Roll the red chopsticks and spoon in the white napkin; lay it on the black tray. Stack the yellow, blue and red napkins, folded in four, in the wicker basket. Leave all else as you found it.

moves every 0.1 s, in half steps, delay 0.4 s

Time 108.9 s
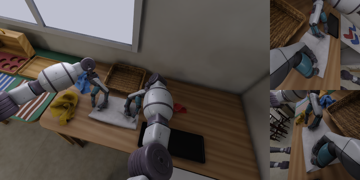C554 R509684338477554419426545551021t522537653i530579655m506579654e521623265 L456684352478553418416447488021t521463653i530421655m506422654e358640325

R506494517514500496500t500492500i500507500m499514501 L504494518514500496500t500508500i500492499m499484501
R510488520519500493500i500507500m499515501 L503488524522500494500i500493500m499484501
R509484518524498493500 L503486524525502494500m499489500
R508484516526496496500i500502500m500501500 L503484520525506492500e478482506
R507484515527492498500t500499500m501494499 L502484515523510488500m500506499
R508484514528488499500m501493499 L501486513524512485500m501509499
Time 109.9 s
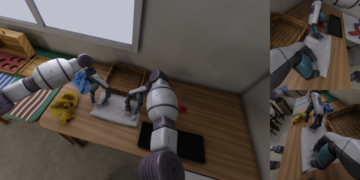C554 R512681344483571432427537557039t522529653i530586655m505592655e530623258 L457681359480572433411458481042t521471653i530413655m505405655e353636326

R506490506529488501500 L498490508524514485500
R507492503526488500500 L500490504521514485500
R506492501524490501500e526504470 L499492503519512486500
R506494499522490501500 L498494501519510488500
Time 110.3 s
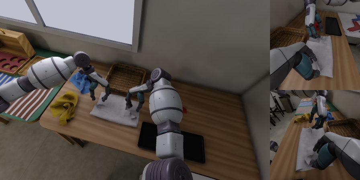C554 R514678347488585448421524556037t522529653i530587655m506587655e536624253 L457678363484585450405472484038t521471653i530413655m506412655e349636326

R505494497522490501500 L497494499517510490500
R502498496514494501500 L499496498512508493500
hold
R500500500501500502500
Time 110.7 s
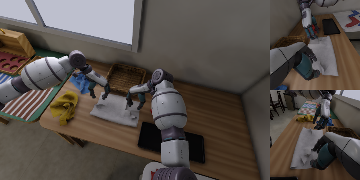C554 R515676348492593465416513553037t522529653i530587655m506587655e541626247 L457676365489593466402485490038t521471653i530413655m506413654e344636324

hold
Ri500501500 Lt500501500i500499500m500499500
R499500503502498499500t500496500i500504500m500504500 L503500501503502498500t500504500i500496500m500496500
R500500507506494499500i500504500 L507500503505508497500
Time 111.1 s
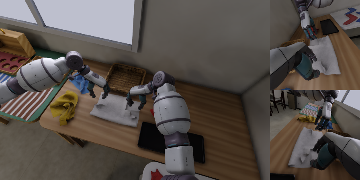C554 R516676348494596474414508550037t522529653i530587655m506587655e544627242 L457675365492597475401491494038t521471653i530413655m506413654e340636323

R499500510509492499500 L508502505507510496500m500497500
R499502510509492499500 L509502506507510496500
R498504508509492499500 L509504506507510496500
R498504508508492498500 L510504505507512496500
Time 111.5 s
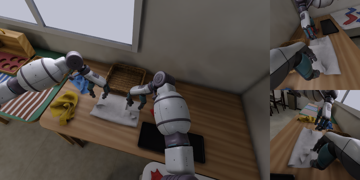C554 R516676349493597475413507550039t521528653i530588655m506588655e544627242 L457676365493597476401491495040t521472653i530412655m506412655e340636323

R498504508508492498500 L509504504507512496500
R498504508507492500500 L509504504508510498500
R497506507507492500500 L508504505508508498500
R497506507506494499500 L508506505507510496500
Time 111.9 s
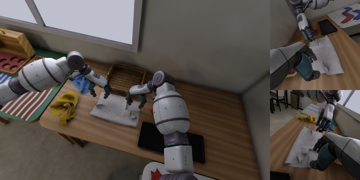C554 R516676351495598481411504545045t521525653i530591655m506591655e544628243 L459676367494598481400494502045t521475653i530409655m506409655e342637323

R498506508508494498500 L506506506507510496500e502496503
R498506508509492499500 L506506506507510496500
R498508508507492500500 L506506506507508496500
R500508507506494499500 L508508505505508497500
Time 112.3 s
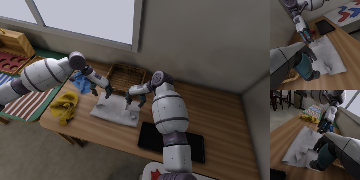C554 R515677353497599486408503540045t521525653i530591655m506591655e543628244 L461677368495599487400496509045t521475653i530409655m506409655e344637324

R500508507506494499500 L508508505506508499500
R500508507506494499500 L508506505508510498500
R499508506507494500500 L508506505507510496500
R499508506508494498500 L505508504505508497500
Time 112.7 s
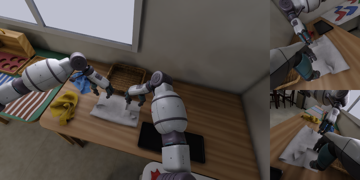C554 R515679355498600491406501535045t521525653i530591655m506591655e542629244 L462679369497600492401498516045t521475653i530409655m506409655e345637324

R499508506506494499500 L505508504503506498500
R500508507 L505508504
R500508507 L506510506502502499500
R500508507502498499500 L506510506502502499500
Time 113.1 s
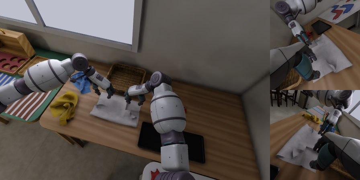C554 R515680356499600496405501531045t521525653i530591655m506591655e541629245 L464680370499600497403499523045t521475653i530409655m506409655e346638324

R499508506 L505510504502502499500
R499508506 L503508505502502499500
R499510506 L503510505
R499510506 L505510504
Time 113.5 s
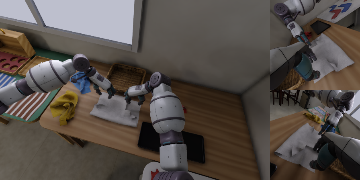C554 R515682358500600499404500528045t521525653i530591655m506591655e540630245 L465682371500600499403500525045t521475653i530409655m506409655e347638324

R500510504 L504512502
R500508504 L504510502
R500508504 L503510505
R500510504 L505510504
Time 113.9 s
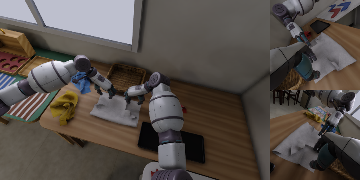C554 R515684359501600499404501527045t521525653i530591655m506591655e539630246 L466684373500600500404500527045t521475653i530409655m506409655e349639324

R500510504 L504510502
L503506501
hold
hold
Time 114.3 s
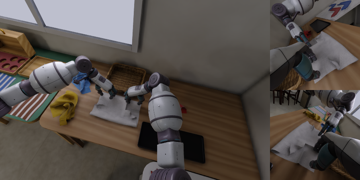C554 R515686360501600499404501527045t521525653i530591655m506591655e538631247 L467686373500600500404500527045t521475653i530409655m506409655e350640323

R500500500 L498500501
R500504500 L498504501
R500508500 L500508500
R500508500 L502508499
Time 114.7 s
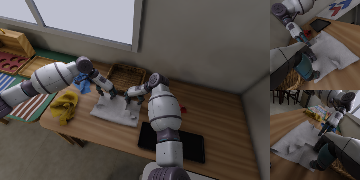C554 R515687361501600499404501527045t521525653i530591655m506591655e537631248 L467688374500600500404500527045t521475653i530409655m506409655e351640323

R500508500 L500508500
R500508500 L500508500
R500508500 L498510501
R501510502500500500500i500501500
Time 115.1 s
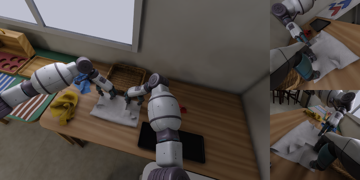C554 R515688360501600499404501527045t521525653i530591655m506591655e537631248 L467689374500600500404500527045t521475653i530409655m506409655e351641323

Li500499500
Rm500501500
hold
L500510500
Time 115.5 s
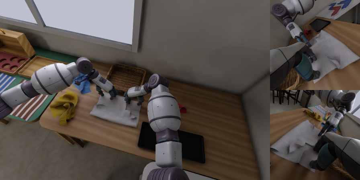C554 R515688361500600500404500527045t521525653i530590655m506591654e536632248 L467689374501600500404501527045t521475653i530409655m506409655e351641323

Ri500502500 Lt501501501
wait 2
R500508500500500500500t500502500i500499500m500499500 Lt501498500i500502500m500502500
Rt500505500i500496500m500496500 Lt500495500i500505500m500505500
R498508501 L500510500499500503500
Rt500505500i500496500m500495500 Lt500494500i500505500m500505500
R499510503t500505500i500496500m500496500 L503512501t500494500i500505500m500505500
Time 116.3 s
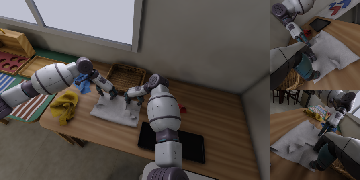C554 R515688361500600500404500527046t522525653i530591654m506591654e536632248 L467689374500600500404500527046t521475653i530409655m506409655e351641323

R498510501i500496500m500496500 Lt500495500i500505500m500505500
Rt500505500i500496500m500496500 L501510502t500494500i500505500m500505500
R498510501t500505500i500496500m500496500 L501510502t501494500i500506500m500505500
R499510503t500506499i500496500m500496500 L503512501t500494500i500506500m500505500
